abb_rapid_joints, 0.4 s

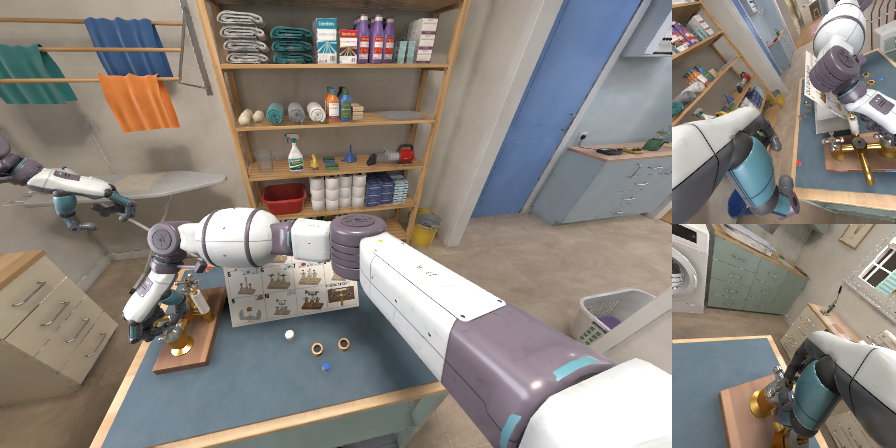R joints 82 -6 -89 69 107 -68 -64, 517 363 136, 0 0 -100, -66 75 0, 6, tips 25 40 132, 26 77 134, 9 56 79. L joints 102 65 -90 71 122 -74 -60, 722 501 343, -1 1 -100, -45 89 1, 28, tips 24 -25 134, 25 -92 135, 9 -54 93. Torso joints 561. Base. Camera 124 -16 707, 79 -15 -59, -18 -98 0
T_ROB_R: MoveAbsJ [82.4,-6.0,-89.0,68.7,107.2,-67.7,-64.2], vmax, fine, tool0;
T_ROB_R: g_MoveTo 6.0;
T_ROB_R: Set_thumb [24.8,40.2,132.3];
T_ROB_R: Set_index [26.5,77.4,134.5];
T_ROB_R: Set_middle [8.9,55.7,78.7];
T_ROB_L: MoveAbsJ [102.1,64.5,-90.1,71.2,121.6,-73.8,-59.8], vmax, fine, tool0;
T_ROB_L: g_MoveTo 28.0;
T_ROB_L: Set_thumb [24.2,-24.6,133.6];
T_ROB_L: Set_index [24.7,-91.6,135.2];
T_ROB_L: Set_middle [8.5,-54.3,92.7];
Set_torso [561.4];
Set_base [0.0,0.0,0.0];

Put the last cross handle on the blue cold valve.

T_ROB_R: MoveAbsJ [82.3,-6.3,-88.9,68.1,107.4,-68.5,-65.4], vmax, fine, tool0;
T_ROB_R: g_MoveTo 6.6;
T_ROB_R: Set_thumb [24.7,39.0,132.3];
T_ROB_R: Set_index [26.4,78.5,134.5];
T_ROB_R: Set_middle [8.9,54.9,79.4];
T_ROB_L: Set_thumb [24.4,-23.8,133.4];
T_ROB_L: Set_index [24.0,-91.6,135.1];
T_ROB_L: Set_middle [8.6,-54.3,92.9];
Set_base [0.2,0.1,0.0];
